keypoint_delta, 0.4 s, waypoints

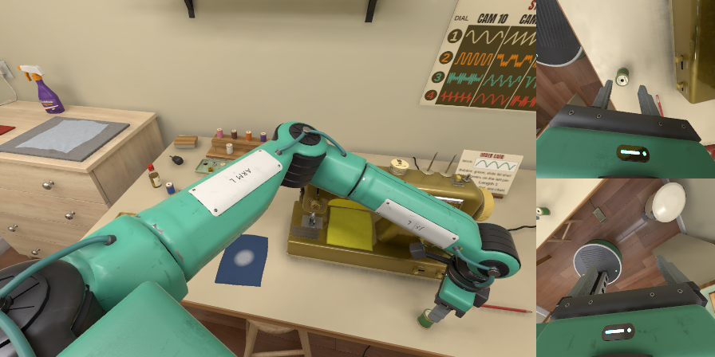R 538 344 -47, 0 100 0, 81 0 -59, 110. L 379 583 264, 0 100 0, 65 0 76, 48. Base. Head 36 39. Camera 662, 0 63 78, 100 0 0

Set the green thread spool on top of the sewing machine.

R500500500500500500500500500 L494550496 B500500500
